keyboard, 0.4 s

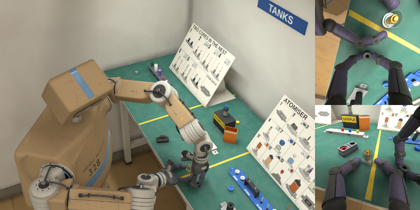R 122 1217 1079, 75 31 58, 61 0 -79, 34, tips 0 -26 146, 0 25 147. L 161 1211 1004, 0 100 0, 60 0 80, 17, tips 0 17 146, 0 -17 146. Base. Camera 1227, 0 62 78, 100 1 0

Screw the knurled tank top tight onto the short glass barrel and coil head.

L> r21 w1 q4 x15
